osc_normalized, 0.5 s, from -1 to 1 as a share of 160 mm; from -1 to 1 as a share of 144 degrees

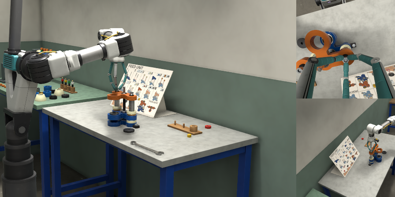R 602 60 187, 0 0 -100, 68 73 0, 12, tips 0 -12 199, 11 5 199, -10 7 199. Base. Camera -711 -2015 644, 58 79 -21, 81 -59 1

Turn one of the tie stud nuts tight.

[-0.002, 0.002, -0.003, 0.000, 0.002, -0.438, 1.00, 0.000, 0.000, 0.000, -0.009, 0.005, -0.007, -0.006, -0.003, 0.000, 0.000, 0.000, 0.000]
